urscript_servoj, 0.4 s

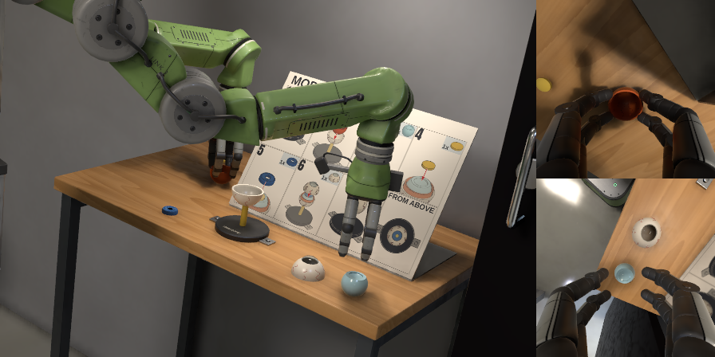R joints 28 -10 46 68 133 131 65, 439 -386 93, 0 0 -100, 76 65 0, 45, tips 18 -31 147, 18 31 147, -18 31 147, -18 -31 147. L joints -10 10 44 30 149 101 -141, 561 109 36, 0 0 -100, -50 -87 0, 35, tips 19 25 146, 18 -26 146, -18 -26 146, -18 25 146. Torso joints 803. Base. Camera -633 -1250 667, 66 67 -33, 74 -66 14
servoj([0.4859, -0.1730, 0.7986, 1.1839, 2.3175, 2.2788, 1.1281]) # right
rq_move(164) # right
set_thumb([0.018, -0.031, 0.147]) # right
set_index([0.018, 0.031, 0.147]) # right
set_middle([-0.018, 0.031, 0.147]) # right
set_ring([-0.018, -0.031, 0.147]) # right
servoj([-0.1810, 0.1746, 0.7745, 0.5191, 2.5955, 1.7663, -2.4551]) # left
rq_move(184) # left
set_thumb([0.019, 0.025, 0.146]) # left
set_index([0.018, -0.026, 0.146]) # left
set_middle([-0.018, -0.026, 0.146]) # left
set_ring([-0.018, 0.025, 0.146]) # left
set_torso([0.803])
set_base([0.000, 0.000, 0.0000])

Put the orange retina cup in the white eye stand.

rq_move(162) # right
servoj([-0.1812, 0.1686, 0.7873, 0.5219, 2.5899, 1.7787, -2.4605]) # left
rq_move(214) # left
set_thumb([0.018, 0.019, 0.145]) # left
set_index([0.018, -0.017, 0.144]) # left
set_middle([-0.018, -0.017, 0.144]) # left
set_ring([-0.018, 0.017, 0.144]) # left
set_base([0.000, 0.000, -0.0005])
